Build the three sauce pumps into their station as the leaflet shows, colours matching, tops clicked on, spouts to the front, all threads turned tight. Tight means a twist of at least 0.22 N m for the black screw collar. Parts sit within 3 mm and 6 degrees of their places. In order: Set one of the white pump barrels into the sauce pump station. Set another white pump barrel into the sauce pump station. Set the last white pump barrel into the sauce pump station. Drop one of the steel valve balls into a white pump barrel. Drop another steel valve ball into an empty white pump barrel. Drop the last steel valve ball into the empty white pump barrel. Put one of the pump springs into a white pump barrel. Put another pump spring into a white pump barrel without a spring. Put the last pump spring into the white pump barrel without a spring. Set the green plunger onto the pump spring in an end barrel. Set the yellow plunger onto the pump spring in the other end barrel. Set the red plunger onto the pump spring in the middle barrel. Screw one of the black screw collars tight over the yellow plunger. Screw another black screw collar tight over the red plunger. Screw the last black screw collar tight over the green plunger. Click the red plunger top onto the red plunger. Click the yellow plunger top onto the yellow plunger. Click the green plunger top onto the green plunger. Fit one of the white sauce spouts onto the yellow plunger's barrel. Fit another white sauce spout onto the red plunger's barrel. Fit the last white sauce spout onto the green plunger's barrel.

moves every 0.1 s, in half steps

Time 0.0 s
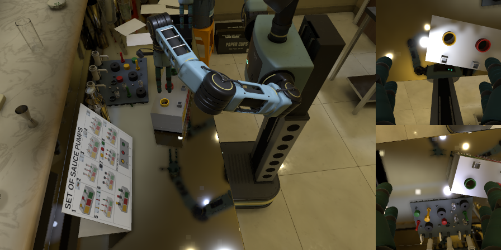C552 R496658527500600500502500400112t519434631i519566631m481566631r481434631e564606563 L476668438500600500498500600112t519566631i519434631m481434631r481566631e518624374

R504498498 L503498497
L506494483500496500500
L509488458500488500500
L513486426500478500500
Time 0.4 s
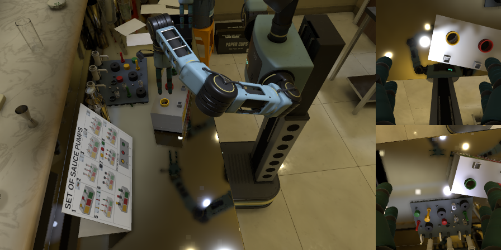C552 R496658527500600500502500400112t519434631i519566631m481566631r481434631e564607563 L477667434500600500493500600112t519566631i519434631m481434631r481566631e519624372

L518486396500470500500
L521488377500466500500
L523490370500464500500
L522492368499462498500
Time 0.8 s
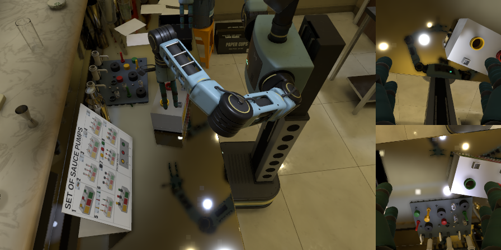C552 R496658527500600500502500400112t519434631i519566631m481566631r481434631e564607563 L480665413499600501473499596112t519566631i519434631m481434631r481566631e527626357

R502500499 L522494368499462498500e564516422
L522494368499462498500e567518430
L525494369497462499500e567522436
L525494369497462499500e566526443
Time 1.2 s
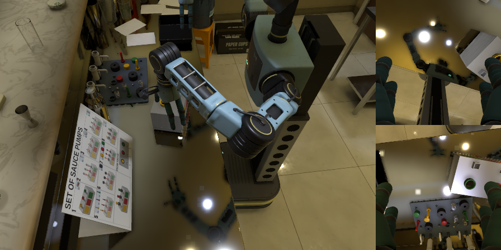C552 R496658527500600500502500400112t519434631i519566631m481566631r481434631e564607563 L484664390500600501452499588112t519566631i519434631m481434631r481566631e539629343

L524496367497462499500
L522496368499462498500
L522496373499462498500
L519498387497466499500
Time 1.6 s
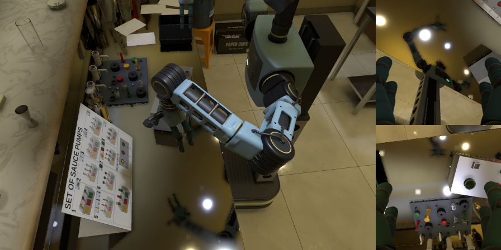C552 R496658527500600500502500400112t519434631i519566631m481566631r481434631e564607563 L487663367500600501433499574112t519566631i519434631m481434631r481566631e550635335

L516498407497472499500
L512498439497482499500
hold
L504498490
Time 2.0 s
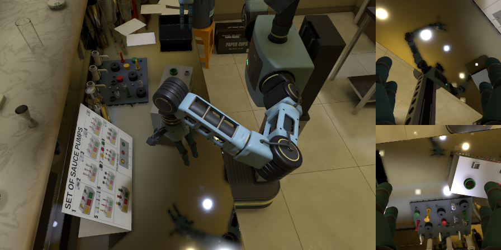C552 R496658527500600500502500400112t519434631i519566631m481566631r481434631e564607563 L489663357500600501426500567112t519566631i519434631m481434631r481566631e555638332

hold
hold
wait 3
L503496503
hold
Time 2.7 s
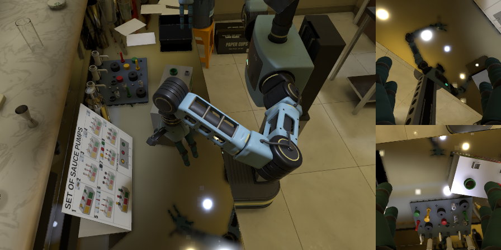C552 R496658527500600500502500400112t519434631i519566631m481566631r481434631e564607563 L489663357501600500426500567112t519566631i519434631m481434631r481566631e555638332

hold
hold
hold
B500498503
B498493510
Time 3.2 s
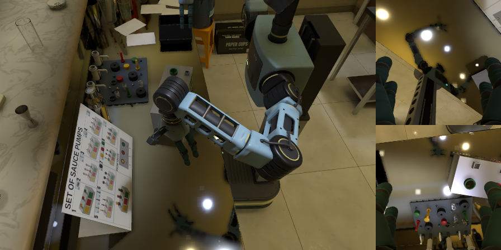C552 R496658527500600500503500400112t519434631i519566631m481566631r481434631e563607563 L490663357501600500426500567112t519566631i519434631m481434631r481566631e555638332

B496487519
B495480529
B494474538
B493468547
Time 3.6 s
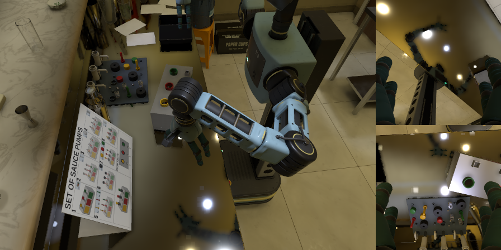C552 R492658526500600500511500401112t519434631i519566631m481566631r481434631e556607569 L500663357500600500420500560112t519566631i519434631m481434631r481566631e567638338

B492462554
B491457561
B490453568
L502498504 B490450573
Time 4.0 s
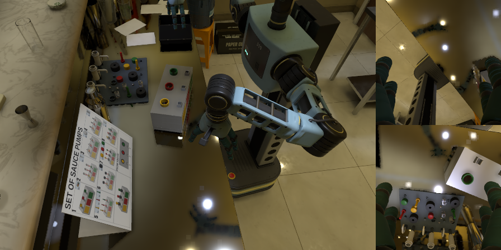C552 R483658525500600500529500404112t519434631i519566631m481566631r481434631e539607578 L522663360500600500411500545112t519566631i519434631m481434631r481566631e591638353

B490447577
B489445579
B489444581
B489444581
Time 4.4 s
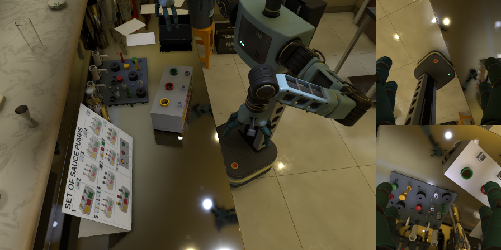C552 R473658522500600500550500414112t519434631i519566631m481566631r481434631e514606586 L549663370500600500403500523112t519566631i519434631m481434631r481566631e618638380

B489444580
B489445578
B490448576
B491451571
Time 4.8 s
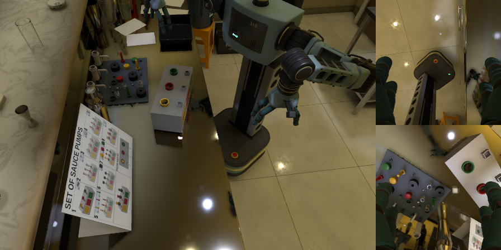C552 R463658516500600500569500428112t519434631i519566631m481566631r481434631e488606588 L573663386500600500400500499112t519566631i519434631m481434631r481566631e638638412

B491455565
B491459559
B492465552
B493470544
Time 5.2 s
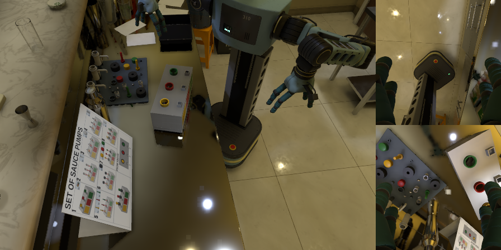C552 R457658510500600500581500442112t519434631i519566631m481566631r481434631e469606585 L588663402500600500402500481112t519566631i519434631m481434631r481566631e648638439

B495476535
B496482526
B497489516
hold
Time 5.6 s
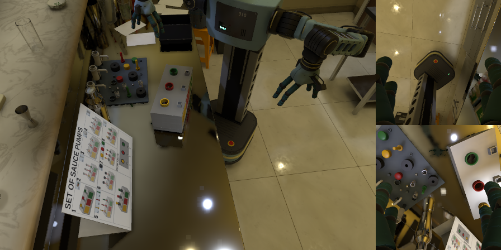C552 R454659506500600500586500449112t519434631i519566631m481566631r481434631e460607582 L594663410500600500404500473112t519566631i519434631m481434631r481566631e650638452

hold
hold
hold
hold
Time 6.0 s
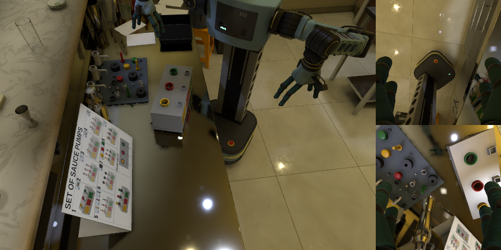C552 R455658506500600500586500449112t519434631i519566631m481566631r481434631e460607583 L594663410500600501404500473112t519566631i519434631m481434631r481566631e650638452

hold
R498500505
R492498507498500501500
R482494514496498500500
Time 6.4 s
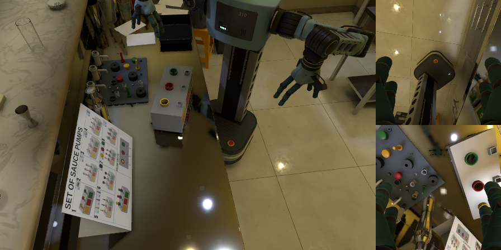C552 R454658506500600500586500449112t519434631i519566631m481566631r481434631e460607583 L594663410500600500404500473112t519566631i519434631m481434631r481566631e650638452

R465492525493498499500e499516529
R448492536488496498500e498522542
R437494547487492499500e497532551
R430500556484488498500e492548559
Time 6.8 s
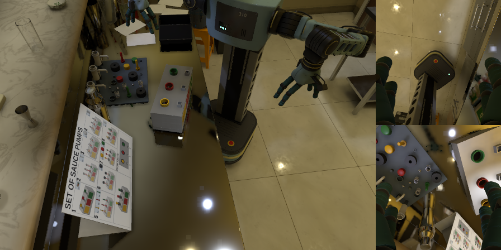C552 R446657511502600493587495451112t519434631i519566631m481566631r481434631e459611590 L594663410500600501404500473112t519566631i519434631m481434631r481566631e650638452

R426510562483484496500e490560560
R425522560481478495500e485574558
R431538554480470493500e481584549
R442554543480460493500e476594536
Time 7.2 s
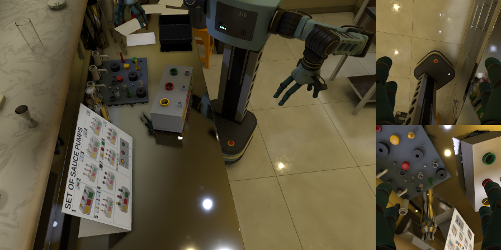C552 R433660521507598481592486464112t519434631i519566631m481566631r481434631e456624601 L594663410500600501404500473112t519566631i519434631m481434631r481566631e650638452

R456566524481450495500e469602519
R470574499481440497500e462604498
R485578474483432500500e455604475
R499574451485422506500e452592455
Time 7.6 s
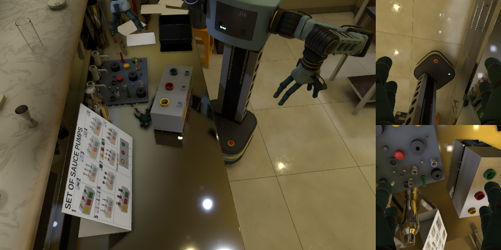C552 R427673522518595473598481498112t519434631i519566631m481566631r481434631e451642602 L594663410500600501404500473112t519566631i519434631m481434631r481566631e650638452

R511564431487414512500
R519550419492410518500e455552417 Le498500501
R526536414496410523500e459530409 Le501500502
R526518414499410530500e466506406 Le500500500
